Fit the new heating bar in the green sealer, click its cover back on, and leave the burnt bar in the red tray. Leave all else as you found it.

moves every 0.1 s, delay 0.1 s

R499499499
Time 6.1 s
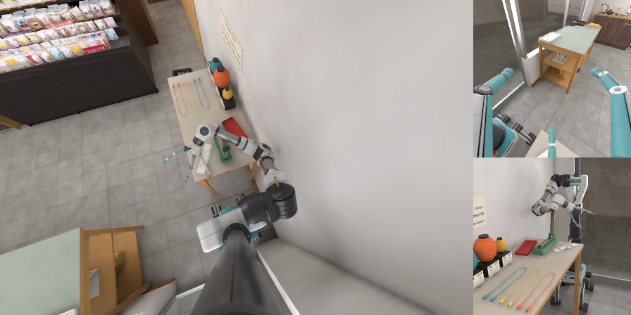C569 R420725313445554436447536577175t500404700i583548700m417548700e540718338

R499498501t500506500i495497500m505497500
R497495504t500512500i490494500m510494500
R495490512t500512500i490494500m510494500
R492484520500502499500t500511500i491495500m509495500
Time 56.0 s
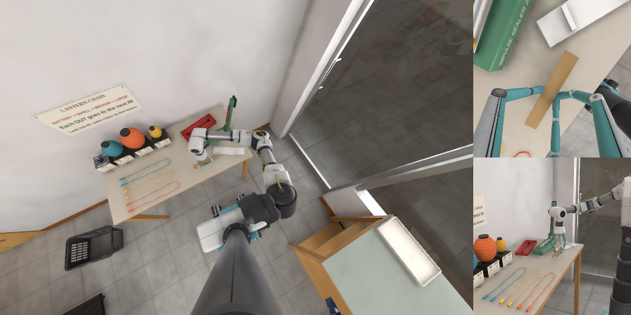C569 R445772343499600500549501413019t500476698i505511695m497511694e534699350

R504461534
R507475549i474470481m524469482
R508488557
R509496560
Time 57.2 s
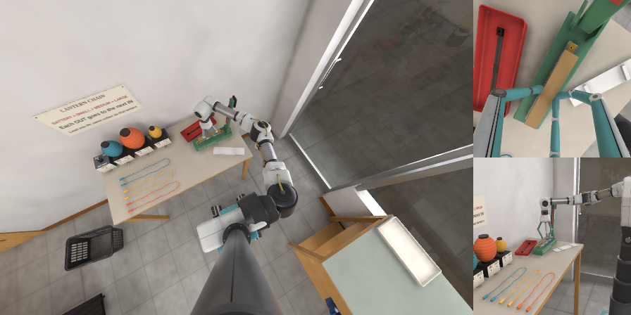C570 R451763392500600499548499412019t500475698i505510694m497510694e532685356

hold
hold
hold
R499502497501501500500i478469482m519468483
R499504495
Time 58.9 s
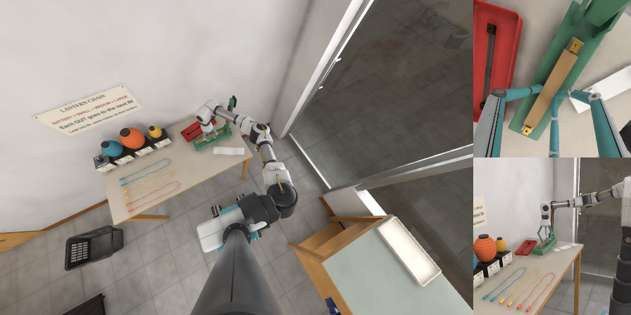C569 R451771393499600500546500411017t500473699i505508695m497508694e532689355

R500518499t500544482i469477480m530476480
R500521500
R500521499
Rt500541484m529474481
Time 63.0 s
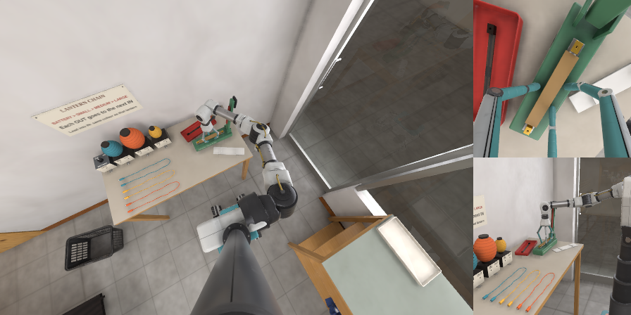C570 R451770392500600499546500411056t500465700i529518699m471517699e532688354

R500483498
R500474497
R503463493504500502500
R507456488508500505500
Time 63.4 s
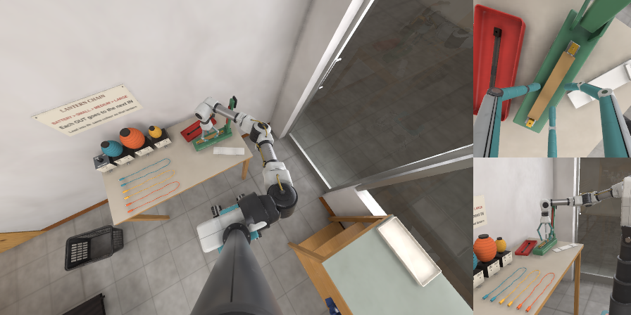C570 R451761392499600501546501411056t500465700i529518700m471518699e534686356

R512456482512500508500
R515460477514499510500
R517467474516499511500
R518472472516500512500
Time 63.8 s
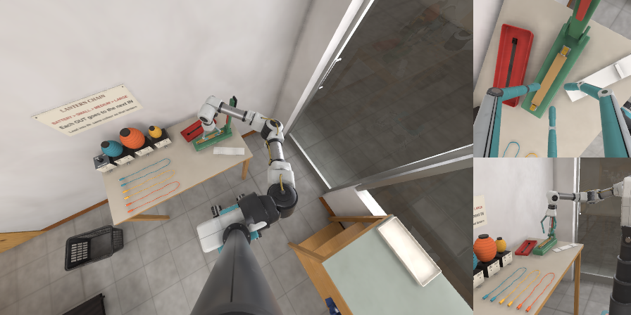C570 R456747386487598518545522414056t500465700i529518700m471517699e552683357

R519477470517500512500
R520480469516500512500
R520483467516499512500
R521484466515499511500
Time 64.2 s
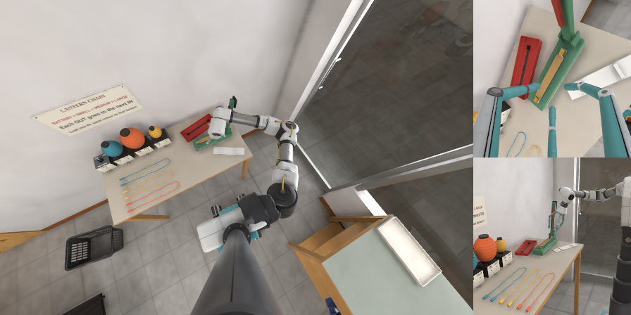C570 R461740379474590535540543420056t500465700i529518700m471517699e566683355

R520486467513500510500
R518486471511500508500
R513489478508500505500
R508492485505500503500
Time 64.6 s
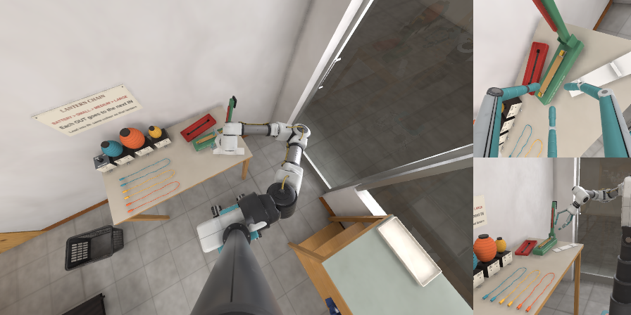C569 R468733368463578550534562429056t500465700i529518700m471517699e582683350

R504496491
hold
hold
hold
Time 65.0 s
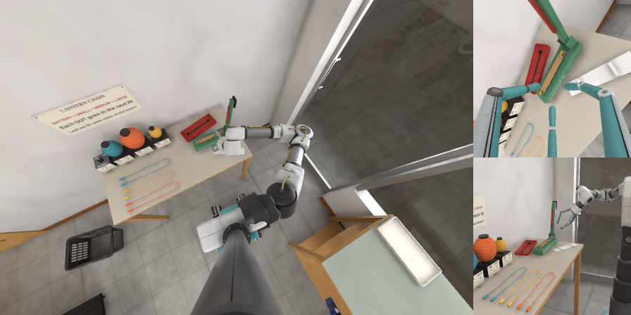C569 R469733367462577551533563430056t500465700i529518700m471517699e583683349

hold
hold
hold
hold
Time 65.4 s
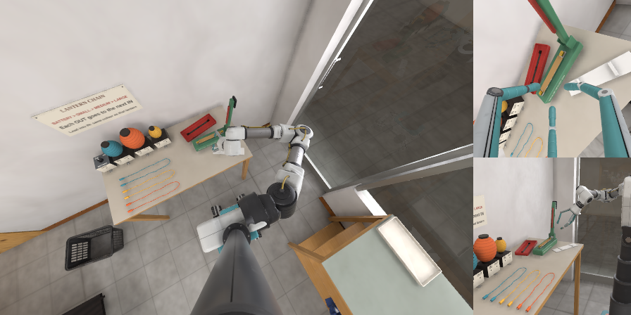C569 R469733367462577551533563430056t500465700i529518700m471517699e583683349

hold
hold
hold
hold
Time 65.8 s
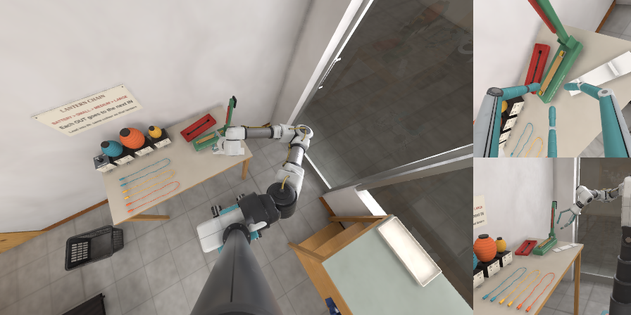C569 R469733367462577551533563430056t500465700i529518700m471517699e583683349

done
